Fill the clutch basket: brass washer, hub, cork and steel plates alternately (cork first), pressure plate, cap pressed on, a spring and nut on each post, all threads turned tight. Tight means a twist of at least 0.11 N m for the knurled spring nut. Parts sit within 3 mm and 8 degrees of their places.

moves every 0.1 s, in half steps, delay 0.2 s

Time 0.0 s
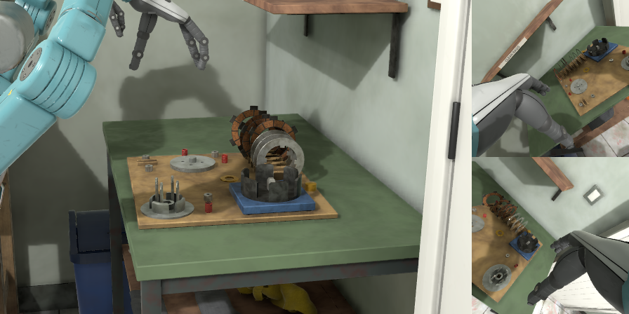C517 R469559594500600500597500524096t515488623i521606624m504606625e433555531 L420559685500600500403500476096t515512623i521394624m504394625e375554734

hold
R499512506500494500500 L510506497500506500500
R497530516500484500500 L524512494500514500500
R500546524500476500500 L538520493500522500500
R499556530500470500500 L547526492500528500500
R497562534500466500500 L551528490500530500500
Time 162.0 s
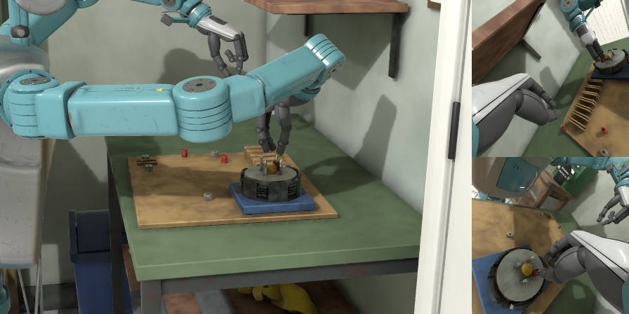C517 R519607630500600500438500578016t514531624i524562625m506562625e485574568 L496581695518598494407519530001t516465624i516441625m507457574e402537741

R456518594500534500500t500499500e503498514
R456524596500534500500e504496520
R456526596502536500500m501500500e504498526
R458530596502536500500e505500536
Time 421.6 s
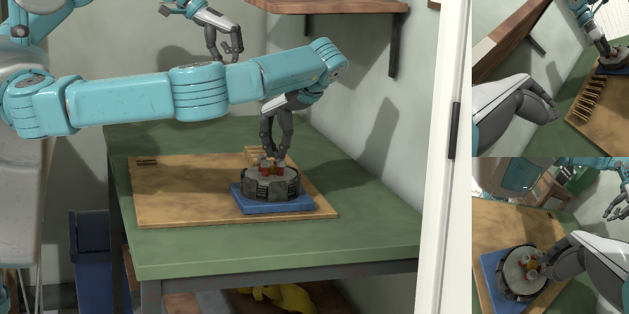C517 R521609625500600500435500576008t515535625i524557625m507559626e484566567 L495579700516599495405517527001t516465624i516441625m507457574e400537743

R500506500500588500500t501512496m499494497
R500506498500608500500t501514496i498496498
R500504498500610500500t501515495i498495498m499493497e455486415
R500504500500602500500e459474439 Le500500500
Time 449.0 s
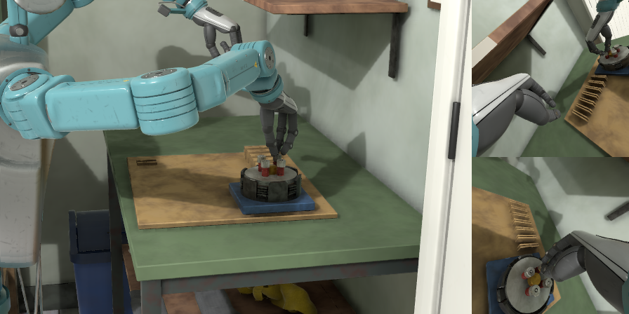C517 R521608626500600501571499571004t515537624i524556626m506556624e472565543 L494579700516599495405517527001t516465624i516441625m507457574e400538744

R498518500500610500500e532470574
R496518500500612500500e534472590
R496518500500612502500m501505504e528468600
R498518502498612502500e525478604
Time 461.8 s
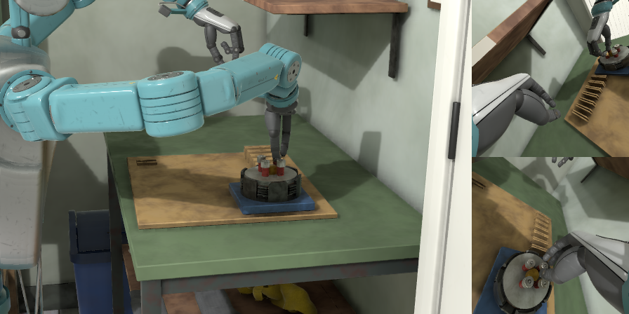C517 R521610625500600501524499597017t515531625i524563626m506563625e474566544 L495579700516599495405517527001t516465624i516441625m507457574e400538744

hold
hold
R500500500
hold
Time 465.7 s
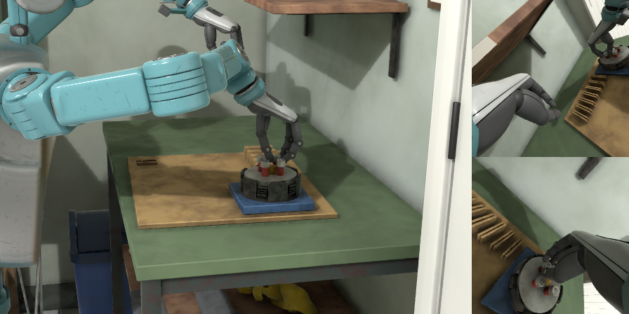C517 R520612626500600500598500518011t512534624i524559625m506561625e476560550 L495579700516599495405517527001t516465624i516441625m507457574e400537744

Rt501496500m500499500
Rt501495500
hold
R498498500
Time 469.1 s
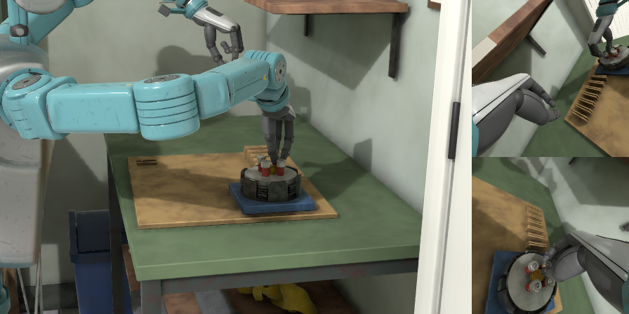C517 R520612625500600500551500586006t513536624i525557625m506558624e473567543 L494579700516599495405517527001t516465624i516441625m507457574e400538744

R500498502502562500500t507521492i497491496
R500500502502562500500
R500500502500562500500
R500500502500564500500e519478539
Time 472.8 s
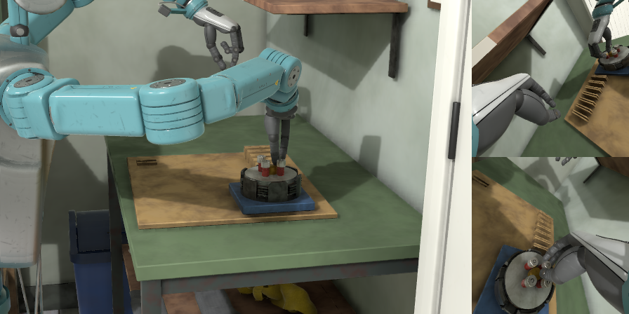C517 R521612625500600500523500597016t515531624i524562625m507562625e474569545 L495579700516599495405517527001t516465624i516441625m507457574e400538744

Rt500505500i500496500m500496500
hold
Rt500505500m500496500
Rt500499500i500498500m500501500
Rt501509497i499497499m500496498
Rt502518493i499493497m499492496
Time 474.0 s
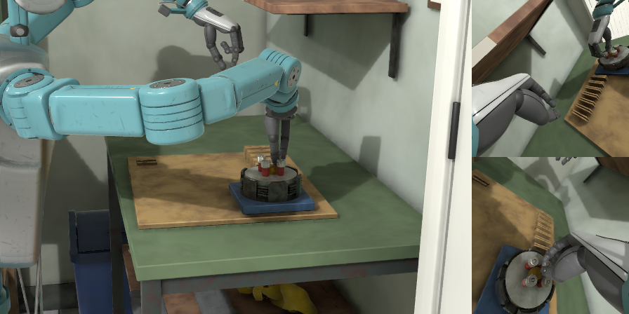C517 R521612625500600500524500597008t516536624i524558625m506558624e474569545 L495579700516599495405517527001t516465624i516441625m507457574e400538744

R498498500500558500500
R498500502500562500500
R498500502500564500500
R498498502500564500500
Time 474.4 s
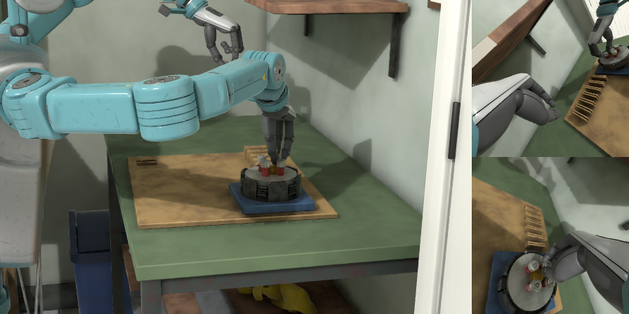C517 R520612625500600500553500585007t513536623i524558625m506559625e473568542 L495579700516599495405517527001t516465624i516441625m507457574e400538744

R500498502500564502500e507480515
R500500502500564502500
R500498502500548500500t508519493
hold
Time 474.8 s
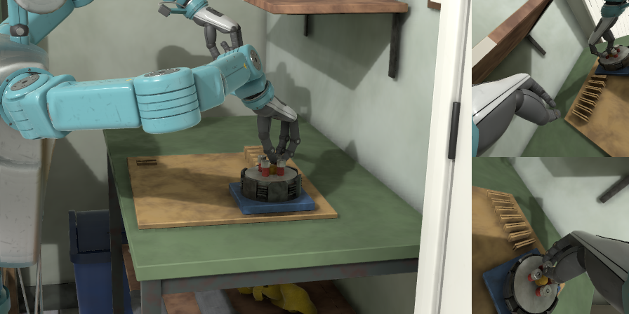C517 R520612626500600500585500552007t510537623i524557624m506560625e473565543 L495579700516599495405517527001t516465624i516441625m507457574e400537744

R500498500500506500500t510519493m499488495
hold
hold
Rt510519493m500489495
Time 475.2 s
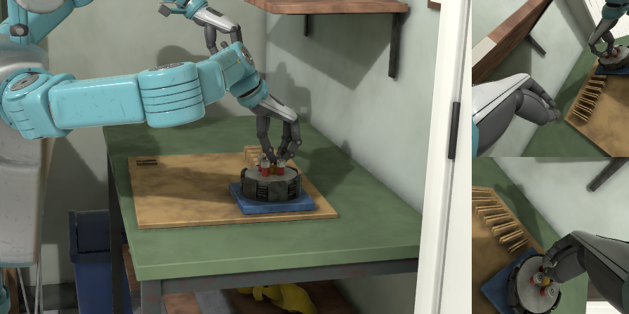C517 R520612626500600500592500538006t510537623i524556624m506560625e474563546 L495579700516599495405517527001t516465624i516441625m507457574e400537744

Rt505509498i499497499m500495498
Rt499500500i500501500m500501500
Rt500499500
Rt501499500i500502500m500501500
Rt501498500i500502500m500502500
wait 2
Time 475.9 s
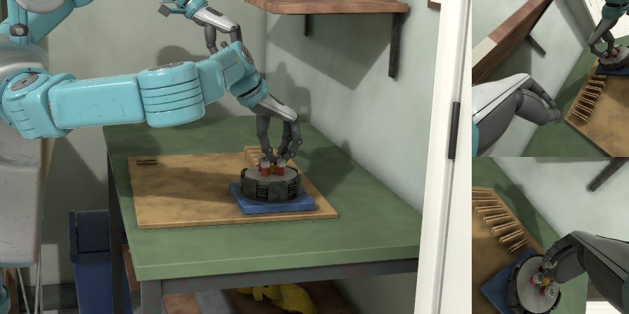C517 R520611626500600500592500538011t509534624i524558624m506562625e474563546 L494579700516599495405517527001t516465624i516441625m507457574e400537744

Rm500499500
Rt501499500
hold
R500494498
R502482496t501499500
R502478496500478500500
R500488498500444500500i499499499
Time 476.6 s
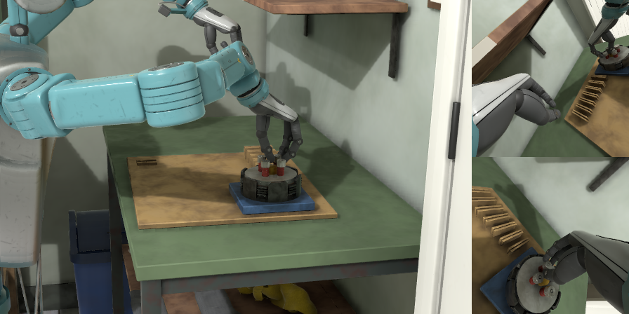C517 R520611626500600500593500538013t510534623i524560625m506562625e474563546 L495579700516599495405517527001t516465624i516441625m507457574e400537744

R502498498500424500500t501499500
R502502500502416500500t503499501i500502501e495510488
R502500500502414500500t503499501
R502498498500416500500t503499501i501502501
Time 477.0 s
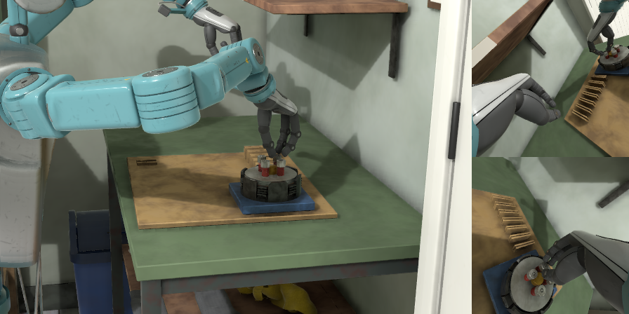C517 R520608625499600500574500567013t511533623i523559624m506562625e472565543 L494579700516599495405517527001t516465624i516441625m507457574e400537744

R500506500500438500500i500501500m500501500
R500514502500470498500i500501500
R498516500
R498512500500500500500
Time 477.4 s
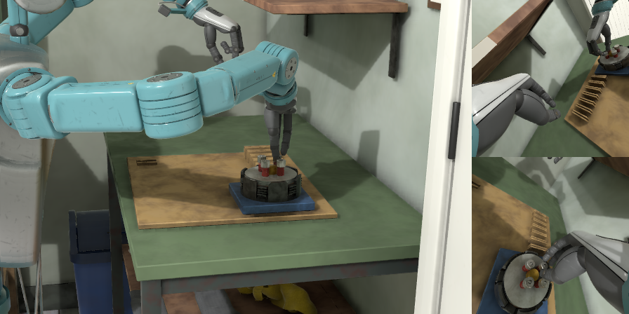C517 R521609625499600500527500596016t514531624i524562625m506562625e474567545 L495579700516599495405517527001t516465624i516441625m507457574e400537744

R500510500
hold
hold
Rt501501500
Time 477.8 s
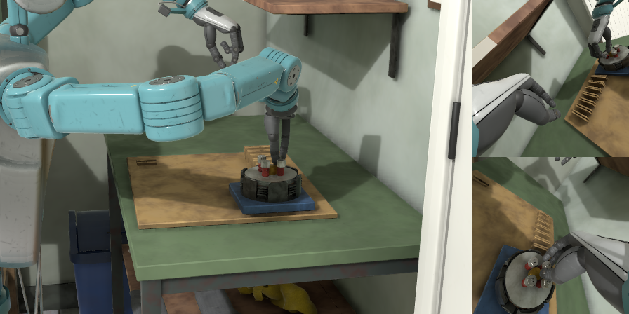C517 R521612625500600500524500597017t514531624i524562625m506563625e474568545 L494579700516599495405517527001t516465624i516441625m507457574e400537744

Rt501506500i500496500m501495500
hold
Rt500505500i500495500m500495500
Rt500505498i500498499m500498498
Rt501513495i499495498m499494497
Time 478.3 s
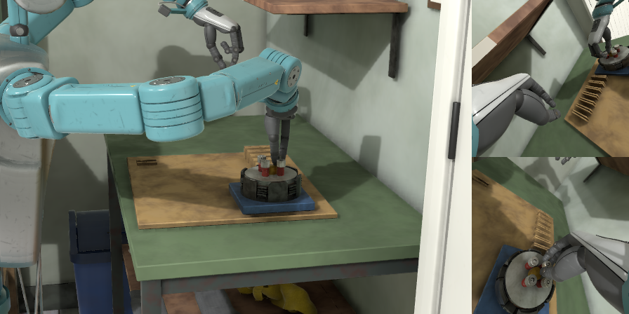C517 R521612625500600500524500597011t515534625i524560626m507560626e474568545 L494579700516599495405517527001t516465624i516441625m507457574e400537744

Rt502521491i498492496m499491495
Rt503522491i498491496m499490495
Rt503521492i498491497
R500498502500516500500
R500498502500540500500m500490496
R498498502500556500500
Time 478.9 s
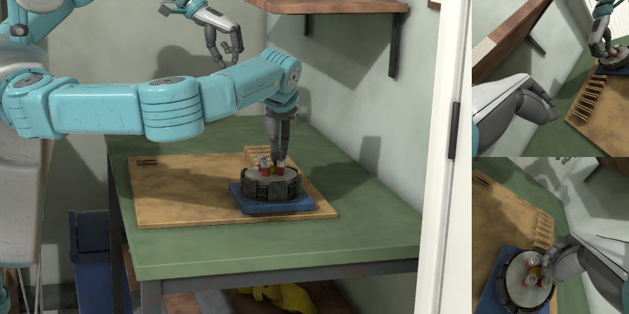C517 R521612625500600500524500597007t515537624i524559624m506559625e474568545 L495579700516599495405517527001t516465624i516441625m507457574e400537744

R498498502500562500500
R500500502500562500500e496486496
R500500502500562500500t508521492m499488494
R500498502500564500500
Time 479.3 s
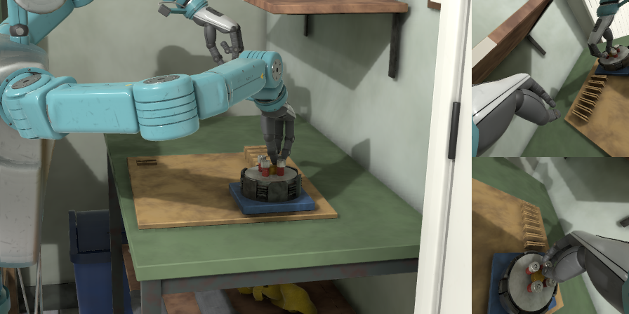C517 R520612625499600500557500582008t512536624i524557625m507561626e472567542 L494579700516599495405517527001t516465624i516441625m507457574e400537744

R502500500500564500500t507515495i499498499m499489495
R502500500500562500500e514478527
R502500502500562500500t508516495i499497499
R500498502500548500500t508518493i499495498m499489495
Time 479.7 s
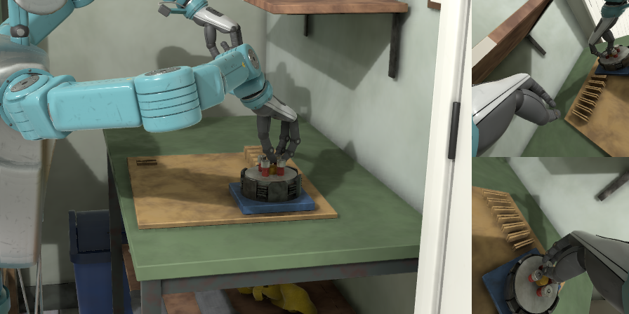C517 R520612626500600500587500549007t512536624i524556624m507561625e473564545 L494579700516599495405517527001t516465624i516441625m507457574e400538744

Rt510520493i498494498m499487495
R502500500500506500500t511521492m499487494
Rt512521492
Rt511520492m498487494
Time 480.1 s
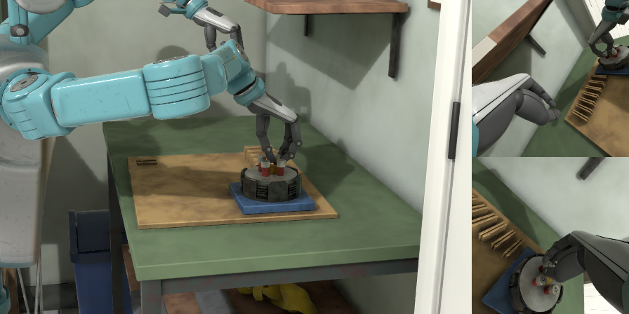C517 R520612626500600500598500519007t510537624i524556624m507561625e476561550 L495579700516599495405517527001t516465624i516441625m507457574e400538744

Rt506510497i499497499m499494497
Rt500499500i501500500m501500500
Ri500501500m501501500
Rt501499500i500502500m500502500
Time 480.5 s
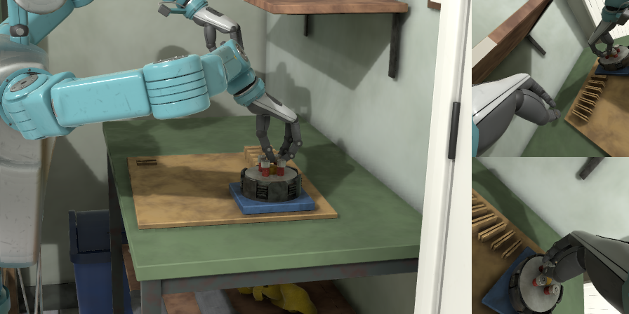C517 R520612626500600500598500518007t510536624i524556624m507561625e476561550 L494579700516599495405517527001t516465624i516441625m507457574e400538744

Rt501498500i500503500m500503500
Rt501497500i500503500m500503500
Ri500503500m500501500
R498500500i500501500
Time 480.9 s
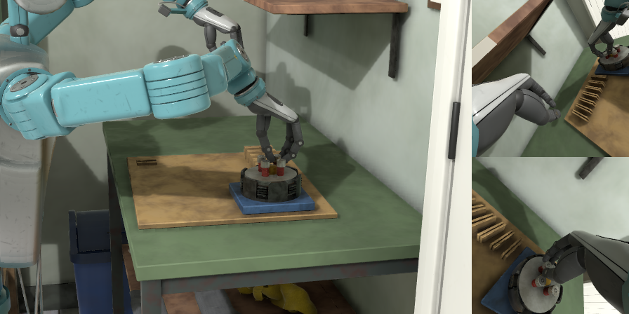C517 R521612626500600500598500518012t510534624i524559624m507564626e476561550 L495579700516599495405517527001t516465624i516441625m507457574e400538744

R498494500t500498500
R498488500i500499500
R498480500t500498500
R498476500t501498500
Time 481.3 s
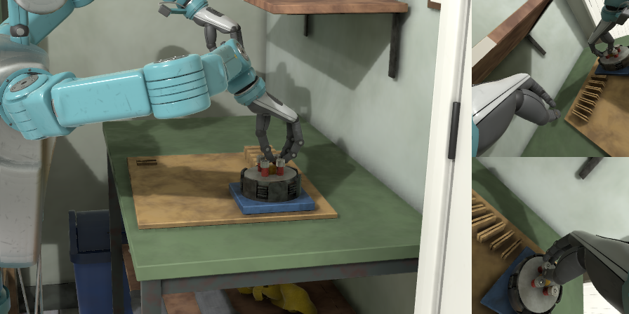C517 R520611626500600500598500518014t510533624i524560624m507564625e476561550 L495579700516599495405517527001t516465624i516441625m507457574e400538744

R495482490500504500500t501498500
R486492477500510500500t503499501i500502501
R479498468500514500500t503499501m499499500
R479502466500516500500t503500501i500502501
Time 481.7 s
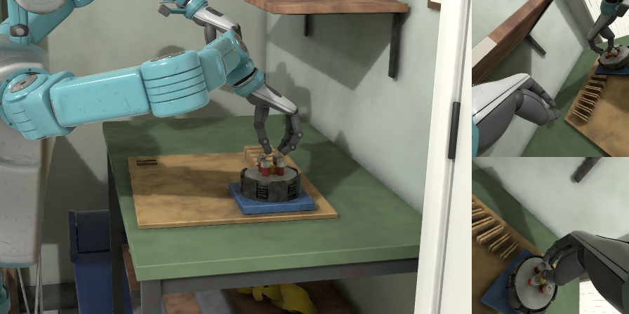C517 R519607624500600500599500516016t511531624i524560624m507564625e475560550 L495579700516599495405517527001t516465624i516441625m507457574e400538744

R481502469500516500500t502500500
R484500475500512500500i500501500
R489500483500508500500t501500500
hold
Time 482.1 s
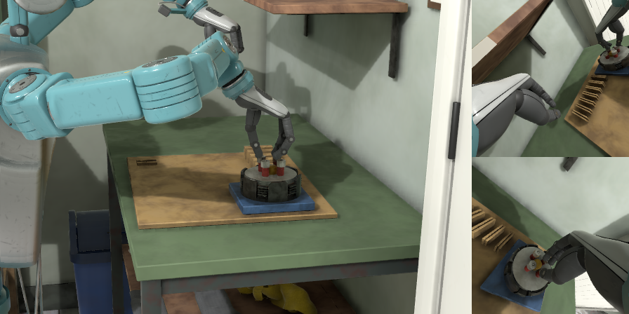C517 R515607618500600501600500504017t514530624i524562626m506563625e473561545 L495579700516599495405517527001t516465624i516441625m507457574e400538744

hold
hold
hold
R500504500t500501500e498492502
R498506500e498492502
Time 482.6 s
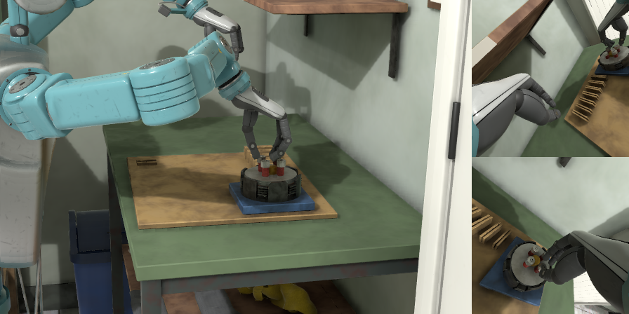C517 R514607616500600501600500502018t515530624i524563625m506563625e472561543 L494579700516599495405517527001t516465624i516441625m507457574e400538744

R498504500e500500500
R500504500498498502500
R502508500
R500514502500500500500
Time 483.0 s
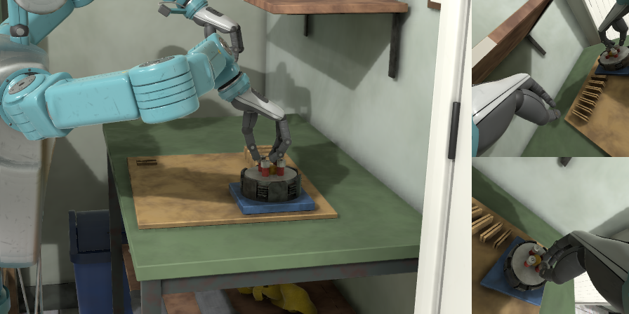C517 R514608616500600500600500502017t515531624i524563625m506563625e472561543 L494579700516599495405517527001t516465624i516441625m507457574e400538744

R500516500
R500512500
R500506500
R500504500
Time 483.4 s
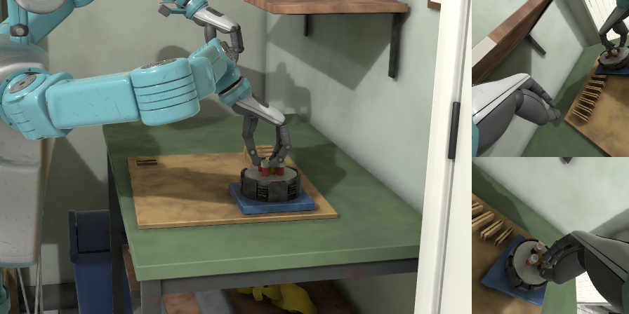C517 R514611616500600500600500503017t515531624i524562625m506563625e472562544 L495579700516599495405517527001t516465624i516441625m507457574e400538744

Rm500499500
hold
Rt500503500i500498500m500497500
Rt500505500i500495500m500495500
Rt500505500m500495500
Rt500501500i500499500m500499500
Rt501508497i499497499m500497498
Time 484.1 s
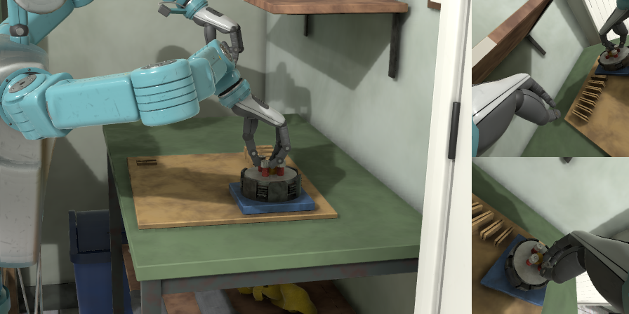C517 R514611616500600500600500503012t515533625i524560625m506561626e472562544 L494579700516599495405517527001t516465624i516441625m507457574e400538744

Rt502517494i498493497m500493496
Rt503522491i498490496m500490495
hold
Rt502514495i499494498m499493497
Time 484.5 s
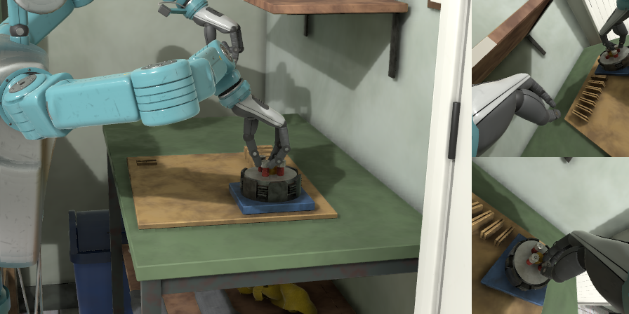C517 R514611616500600500600500503009t515535624i524559625m506559625e472562544 L494579700516599495405517527001t516465624i516441625m507457574e400538744

Rt502513496m499493497
hold
R500500500500504500500
R500500500500524500500
R500500502500546500500
R502500502500558500500
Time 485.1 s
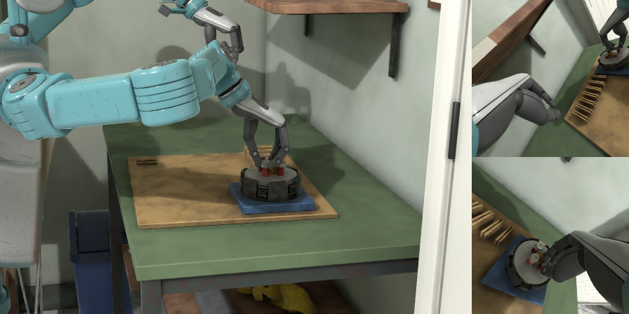C517 R514611616500600500600500502008t515536624i524558625m506559625e472562544 L494579700516599495405517527001t516465624i516441625m507457574e400537744

R502500502500560500500t502515495e523478556
R502500502498558500500t503517493i498492497m500492496
R502500502498558500500t503519493i498492497m500490496
R502500502500558500500t504517494i498493497m500491496e514480553 Le500500500
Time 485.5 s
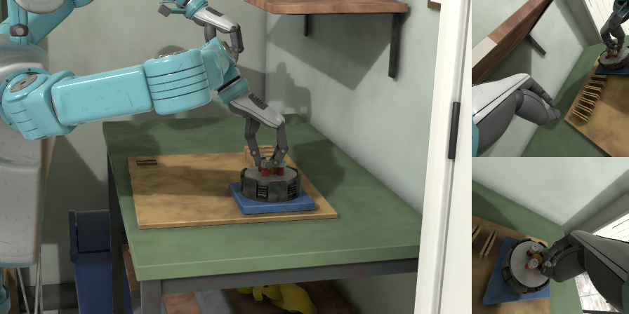C517 R514611617500600501593500464008t514536624i524558625m506559625e477558553 L494579700516599495405517527001t516465624i516441625m507457574e400538744

R502500500500560500500t504514495i498494498m500492497e506466554
R502500500500560500500t505517494i498493498m499491496e503462556
R502500500500554500500t505514495i499495498m499493497
R500500500500534500500
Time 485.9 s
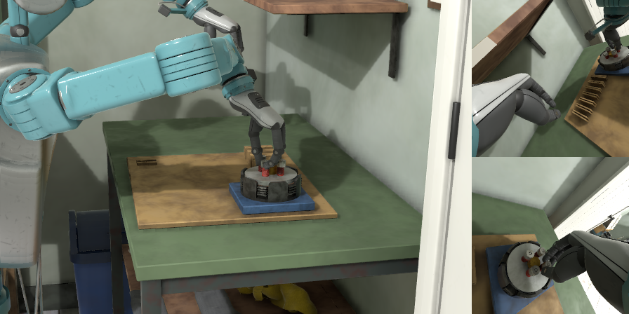C517 R514611617500600500569501428008t513536624i524558625m507560625e480554565 L494579700516599495405517527001t516465624i516441625m507457574e400538744

R500500498t505515495m500491496
Rt505517494i498494498m500490496
Rt506519493i498493498m500489495
Rt504516495i499494498m499491496
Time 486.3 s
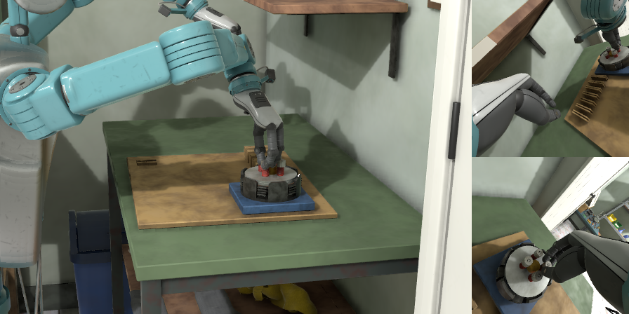C517 R515611617500600500548501412009t513536624i524558625m506561625e481551571 L495579700516599495405517527001t516465624i516441625m507457574e400538744

Rt501505499i500498499m500497499
Rt500499500i500501500m500501500
Rt500499500i500502500m500502500
R500500500t500499500i500502500m500502500
Rt501499500i500502500
hold
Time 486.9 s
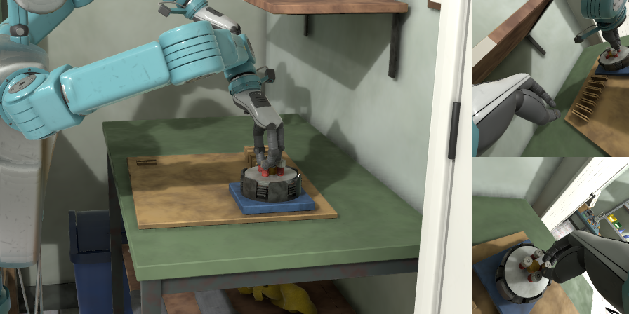C517 R515611617500600500548500412012t513533624i524559625m506562626e481551571 L494579700516599495405517527001t516465624i516441625m507457574e400538744

hold
Ri500499500
Rt501499499
R500498500
R500488500e492480503
R498478498500494500500e486468499
R496482498500460500500e483480469
R498494498500422500500t500500501i500501500
